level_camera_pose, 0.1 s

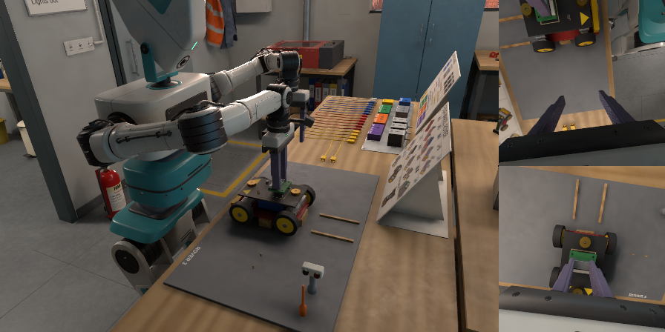R 62 524 909, 0 100 0, -44 0 -90, 35. L 114 482 1147, 0 100 0, -90 0 44, 84. Base. Camera 658, -2 46 89, 100 5 0
R515631477500600500456500410035 L528620537500600500410500544084 B500500500

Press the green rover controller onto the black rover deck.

R515631477500600500456500410000
